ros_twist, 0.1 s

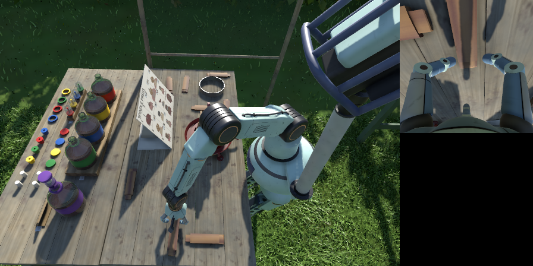R 427 268 31, 3 -1 -100, 80 -60 3, 109, tips 0 -31 147, 37 22 147, -98 57 127. Base. Camera 337 651 1165, 0 -61 -79, -100 -3 3

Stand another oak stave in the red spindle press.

twist: {linear: {x: 0.000, y: 0.001, z: -0.040}, angular: {x: 0.00, y: 0.00, z: 0.04}}
gripper: {position: 0.108}
thumb: {thumb_x: 0.000, thumb_y: 0.000, thumb_z: 0.000}
index: {index_x: 0.000, index_y: 0.000, index_z: 0.000}
middle: {middle_x: 0.000, middle_y: 0.000, middle_z: 0.000}
cmd_vel: {linear: {x: 0.000, y: 0.000}, angular: {z: 0.00}}
